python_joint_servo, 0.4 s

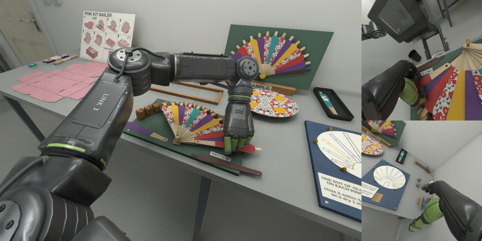R joints 143 63 -97 85 97 -98 22, 440 -386 1162, 0 0 -100, 100 0 0, 96, tips 15 -12 123, 21 106 124, 4 106 125, -13 107 122, -28 104 102. L joints 104 29 -106 77 141 -97 -109, 433 125 880, -3 -2 -100, 91 42 -3, 10, tips 17 -28 106, 18 -63 107, 6 -44 70, -10 -41 62, -21 -40 56. Torso joints 273. Base. Head 35 40. Camera 91 48 1252, 63 45 -64, 58 -82 0
right.servo_j([2.496, 1.098, -1.695, 1.488, 1.689, -1.706, 0.391])
right.gripper.move(0.096)
right.move_thumb(0.015, -0.012, 0.123)
right.move_index(0.021, 0.106, 0.124)
right.move_middle(0.004, 0.106, 0.125)
right.move_ring(-0.013, 0.107, 0.122)
right.move_little(-0.028, 0.104, 0.102)
left.servo_j([1.820, 0.499, -1.852, 1.340, 2.460, -1.699, -1.907])
left.gripper.move(0.010)
left.move_thumb(0.017, -0.028, 0.106)
left.move_index(0.018, -0.063, 0.107)
left.move_middle(0.006, -0.044, 0.070)
left.move_ring(-0.010, -0.041, 0.062)
left.move_little(-0.021, -0.040, 0.056)
torso.move(0.273)
base.move(0.000, 0.000, 0.000)
head.move(0.616, 0.693)

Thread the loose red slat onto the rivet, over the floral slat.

right.servo_j([2.496, 1.100, -1.695, 1.491, 1.689, -1.705, 0.392])
left.servo_j([1.851, 0.494, -1.862, 1.335, 2.487, -1.712, -1.903])
left.gripper.move(0.009)
left.move_index(0.018, -0.062, 0.107)
left.move_middle(0.006, -0.044, 0.069)
